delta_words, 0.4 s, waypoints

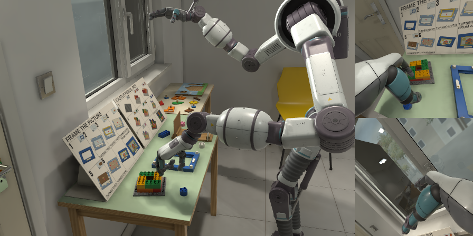R -93 162 1891, -51 21 -83, -86 -19 48, 119, tips 21 -14 152, 30 130 154, 6 130 155. L -49 682 1097, -1 97 23, 95 -6 31, 38, tips 22 -18 153, 21 -98 155, 9 -54 92. Camera 1510, -1 38 92, 100 3 0

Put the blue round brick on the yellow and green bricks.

R down 1 away 1 tipaway 0t500500500m500500500 L right 32 down 3 near 25 tipaway 1 ccw 25 tipleft 5 open 1t500500500i500500500m500501500
